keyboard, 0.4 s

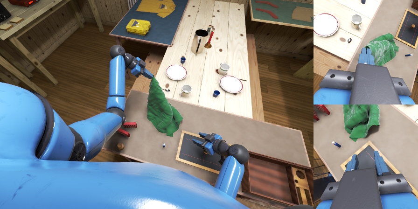R 229 725 218, -44 74 51, 76 0 65, 45. L -39 592 552, 68 73 1, 1 0 -100, 1. Base. Camera 867, 0 86 51, 100 0 0

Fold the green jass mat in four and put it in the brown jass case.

L> a37 r48 w11 q12 l1 x1
